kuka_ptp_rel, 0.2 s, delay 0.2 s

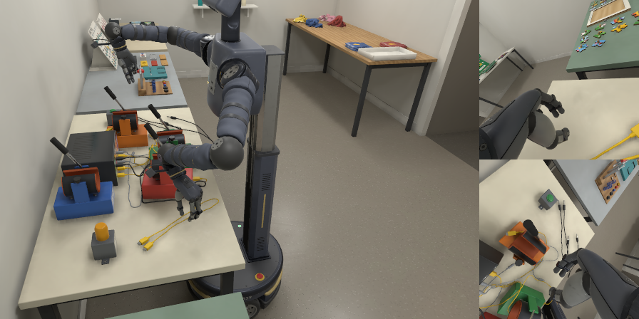R joints 85 70 -76 95 -81 113 -64, 441 -372 1133, -24 63 -74, -14 -78 -62, 28, tips 15 25 124, 24 68 126, 6 68 125, -10 40 66, -22 39 60. L joints 52 67 -92 123 -121 106 15, 289 378 889, 8 7 -99, 65 -76 0, 28, tips 15 -25 124, 23 -68 125, 6 -68 125, -10 -40 66, -21 -39 60. Torso joints 798. Base. Camera 395 1354 1711, -24 -82 -52, -96 26 4

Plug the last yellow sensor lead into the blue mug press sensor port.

R: PTP_REL {A1 0.01, A2 0.04, A3 0.02, A4 0.09, A5 0.03, A6 0.01, A7 0.06}
L: PTP_REL {A1 1.95, A2 -4.35, A3 0.69, A4 -7.38, A5 -0.68, A6 -0.72, A7 -6.48}
L: GRIP(27.5)
